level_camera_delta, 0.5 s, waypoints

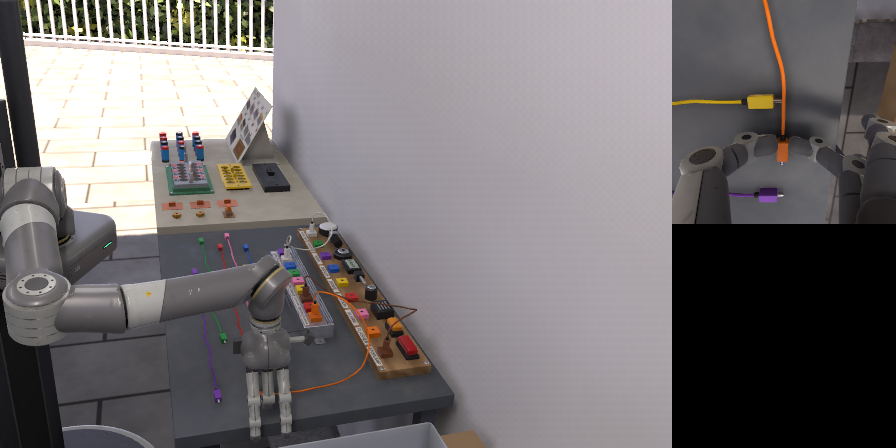R -102 857 1050, 0 100 0, 22 0 -98, 9, tips 0 -19 157, 30 106 170, 0 14 159, -30 106 170. Base. Camera 863, 2 39 92, 100 -6 0

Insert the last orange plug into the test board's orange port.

R500467500500500500491t500505498i500490505m500494498r500491505 B500500500
